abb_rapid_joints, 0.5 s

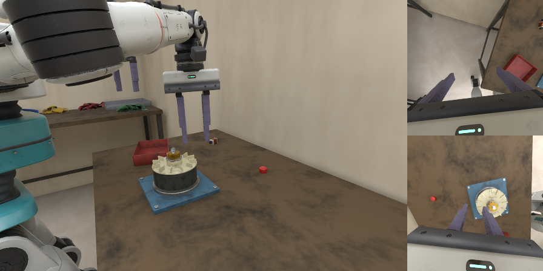R joints 96 91 -84 113 94 -100 156, 346 -459 134, 1 -1 -100, -72 69 -2, 44. L joints 125 16 -114 76 126 -88 52, 500 80 239, 0 0 -100, 0 -100 0, 128. Torso joints 346. Base. Camera -35 -801 292, 74 61 -29, 63 -78 -5
T_ROB_R: MoveAbsJ [96.1,91.0,-84.3,113.3,93.7,-100.5,156.3], vmax, fine, tool0;
T_ROB_R: g_MoveTo 44.5;
T_ROB_L: MoveAbsJ [125.2,15.6,-113.7,75.6,125.9,-87.6,52.1], vmax, fine, tool0;
T_ROB_L: g_MoveTo 128.0;
Set_torso [346.4];
Set_base [0.0,0.0,0.0];

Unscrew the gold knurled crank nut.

T_ROB_R: MoveAbsJ [97.5,97.3,-87.3,126.6,95.2,-98.7,171.7], vmax, fine, tool0;
T_ROB_L: MoveAbsJ [125.2,15.6,-113.3,75.4,125.7,-87.9,52.1], vmax, fine, tool0;
Set_torso [344.4];
Set_base [-0.1,-0.1,0.0];
